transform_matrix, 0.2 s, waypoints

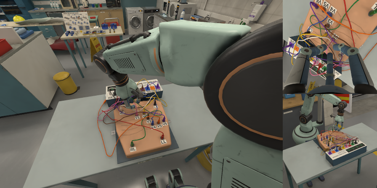R 391 153 180, 1 -27 -96, -5 96 -27, 20, tips 0 -18 147, 16 9 147, -16 9 147. Base. Head -13 46. Camera 57 192 587, 68 -16 -72, -22 -97 0
matrix: -0.998 -0.055 0.009 0.391 -0.055 0.960 -0.273 0.153 0.006 -0.274 -0.962 0.180; gripper: 0.020; thumb: 0.000 -0.018 0.147; index: 0.016 0.009 0.147; middle: -0.016 0.009 0.147
base: 0.000 0.000 0.000
head: -0.225 0.799

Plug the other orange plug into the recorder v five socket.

matrix: -0.981 -0.183 0.064 0.417 -0.194 0.918 -0.347 0.196 0.005 -0.353 -0.936 0.178
head: -0.223 0.799
